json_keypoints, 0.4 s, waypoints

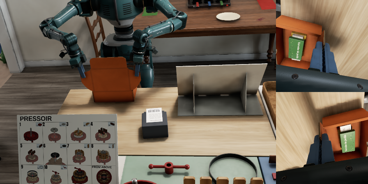R 552 -148 176, 3 17 -98, -100 4 -2, 2. L 556 144 176, 2 -17 -98, 100 2 2, 2. Base. Camera 2100 371 1021, -84 -13 -52, -9 99 -9
{"right": {"points": [548.3, -168.8, 293.9, 563.0, -148.8, 176.0, 540.8, -147.9, 175.5]}, "left": {"points": [553.3, 164.5, 293.8, 567.4, 143.8, 175.9, 545.1, 143.3, 175.5]}, "base": [0.0, 0.0, 0.000]}

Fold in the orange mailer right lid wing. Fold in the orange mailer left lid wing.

{"right": {"points": [528.0, -162.3, 293.7, 548.4, -147.3, 176.0, 529.8, -139.9, 175.4]}, "left": {"points": [532.3, 158.8, 292.6, 552.4, 142.9, 174.9, 533.5, 135.7, 174.4]}}
